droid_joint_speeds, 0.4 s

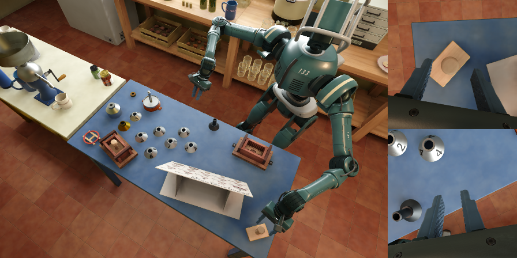R joints 90 60 -95 110 -106 66 38, 513 -250 174, 40 10 -91, 26 -97 0, 25. L joints 55 54 -42 67 -122 74 17, 598 495 130, 40 10 -91, 24 -97 0, 56. Torso joints 414. Base. Camera 940 472 1152, -27 -46 -85, -87 50 0

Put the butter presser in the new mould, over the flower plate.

[0.00, 0.00, 0.00, 0.00, 0.00, 0.00, 0.00, 0.78, 0.00, -0.06, -0.02, -0.12, -0.02, -0.08, -0.06, 0.49, 0.000, 0.000, 0.000, 0.000]
